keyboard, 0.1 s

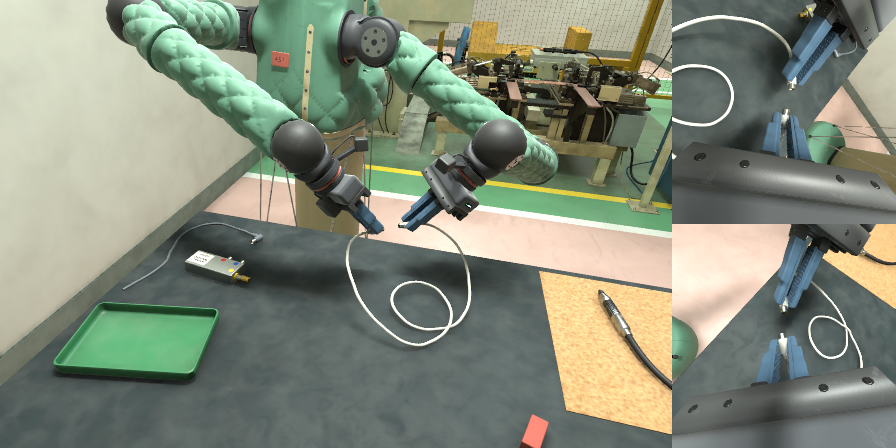R 79 426 718, 66 75 6, 44 -33 -83, 12. L 154 426 737, -64 76 3, -29 -28 91, 10. Camera 534, 1 51 86, 100 -2 0

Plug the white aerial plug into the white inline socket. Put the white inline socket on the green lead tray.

R> d1 r3 s1 k2 e1 l1 x12 L> a4 r3 s1 i2 q2 j1 x10
